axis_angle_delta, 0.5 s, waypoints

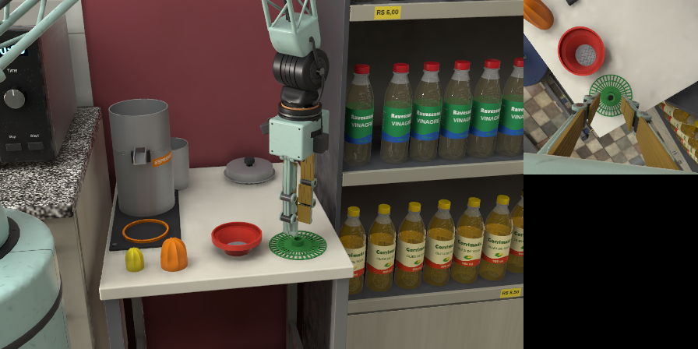R 500 -558 69, 1 0 -100, 77 -64 0, 54. Camera -703 -308 703, 91 -13 -40, -14 -99 -1

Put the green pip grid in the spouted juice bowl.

position: 0.0 -0.1 -3.9; rotation: -0.90 0.29 0.33 0.1
